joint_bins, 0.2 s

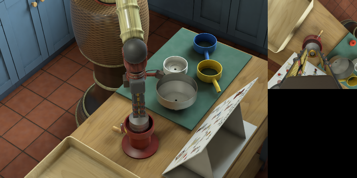R joints 36 41 19 61 1 60 94, 630 -435 221, 0 1 -100, -76 65 1, 42. Torso joints 246. Camera 1427 -1200 1444, -51 48 -71, 71 70 -4

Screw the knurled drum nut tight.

128 128 128 128 128 127 50 81 128
